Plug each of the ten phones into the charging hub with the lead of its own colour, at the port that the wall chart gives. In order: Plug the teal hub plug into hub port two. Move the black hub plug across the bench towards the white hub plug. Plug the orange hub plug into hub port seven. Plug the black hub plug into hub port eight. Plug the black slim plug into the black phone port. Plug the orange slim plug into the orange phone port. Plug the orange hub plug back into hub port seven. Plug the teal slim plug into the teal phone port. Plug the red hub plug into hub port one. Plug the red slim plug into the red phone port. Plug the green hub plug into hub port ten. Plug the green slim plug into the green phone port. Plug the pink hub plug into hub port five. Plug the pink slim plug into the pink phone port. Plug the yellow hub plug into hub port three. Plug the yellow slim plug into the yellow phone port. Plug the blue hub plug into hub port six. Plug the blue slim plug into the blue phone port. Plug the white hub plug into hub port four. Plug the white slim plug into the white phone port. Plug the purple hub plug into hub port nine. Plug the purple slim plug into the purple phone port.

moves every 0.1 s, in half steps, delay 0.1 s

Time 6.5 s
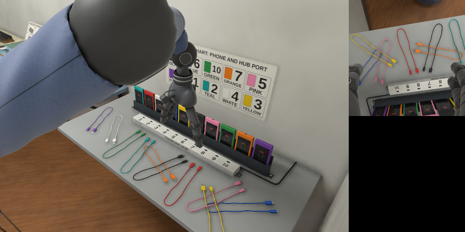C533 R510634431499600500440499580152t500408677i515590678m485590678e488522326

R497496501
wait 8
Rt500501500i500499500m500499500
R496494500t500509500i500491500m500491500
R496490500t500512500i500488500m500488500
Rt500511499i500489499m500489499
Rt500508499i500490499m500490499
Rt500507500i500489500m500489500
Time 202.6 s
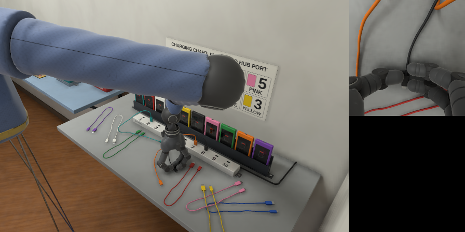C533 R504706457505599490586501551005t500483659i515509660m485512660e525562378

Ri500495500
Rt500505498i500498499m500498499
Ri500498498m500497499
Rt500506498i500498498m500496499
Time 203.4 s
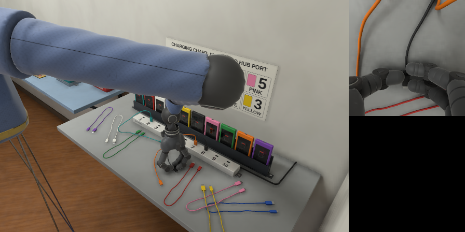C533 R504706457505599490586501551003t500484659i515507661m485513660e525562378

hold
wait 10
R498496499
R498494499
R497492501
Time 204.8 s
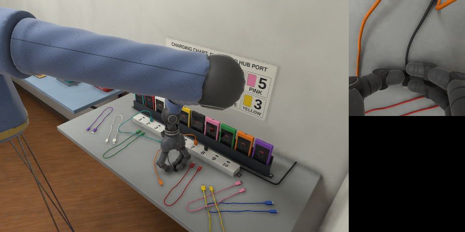C533 R504706457505599490586501551003t500485659i515508661m485513660e525562378

hold
Rt500504498i500496498m500496498
hold
Rt500505497i500495497m500495497
hold
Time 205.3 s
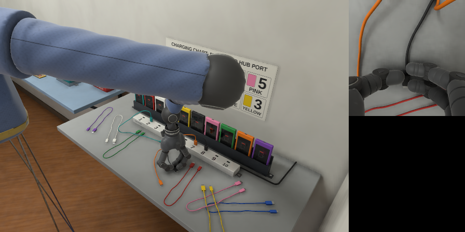C533 R504705457505599490586501551003t500485658i515507661m485512660e525562377

Rt500506497m500494497
Ri500494496
Rt500507496
Rt500508496i500493496m500493497
hold
Rt500509495m500492496
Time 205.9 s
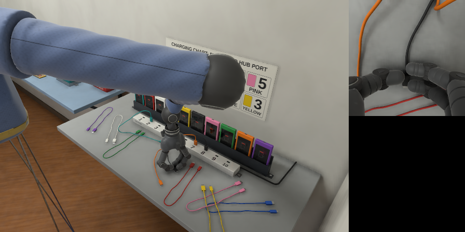C533 R504705457505599490586501551003t500485659i515507661m485512660e525562377

Ri500492495
Rt500510495i500491495m500491496
R498494499m500491495
R497480501t500511494m500490495
R500462504i500490494
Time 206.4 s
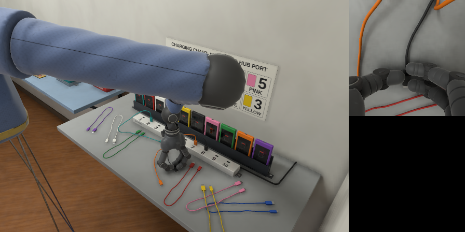C533 R504705457505599490586501551002t500485659i515507661m485513661e525562377

R508436518508500498500
R519418531518500496500e500460450
R528420541537506491500e491466404
R532434550553514486500e479488368
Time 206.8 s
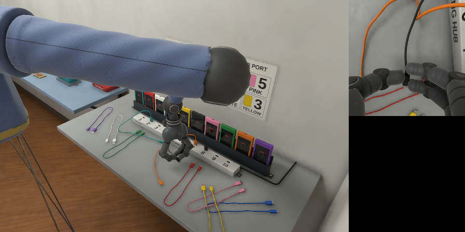C533 R507692462507600500586494550002t500485659i515507661m485513661e525556372

R530448549562522484500e469506357
R529454548564526483500
R526458549562530486500
R522462547561532488500
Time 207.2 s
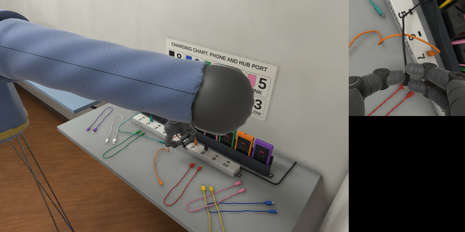C533 R514681473521590537590468528002t500485659i515507661m485513661e521555347

R519462547558532491500
R518464542557532493500
R518464542557532497500
R516464541557532497500e484550487
